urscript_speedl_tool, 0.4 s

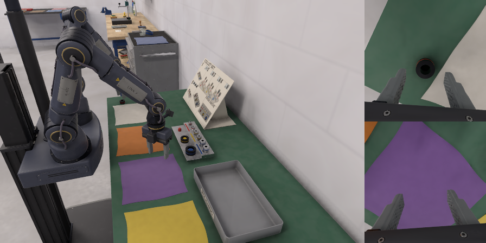R -98 629 811, 1 100 1, 88 0 -48, 64. L -393 677 1476, 7 100 5, 66 -1 -75, 56. Base. Camera 1596, 0 51 86, 100 0 0

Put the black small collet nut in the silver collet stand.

speedl(in_tool([0.000, 0.000, 0.000, 0.00, 0.00, 0.00]), a=5) # right
rq_move(106) # right
speedl(in_tool([-0.002, 0.001, 0.068, 0.03, 0.01, 0.00]), a=5) # left
rq_move(124) # left
set_base([0.000, 0.000, 0.000])
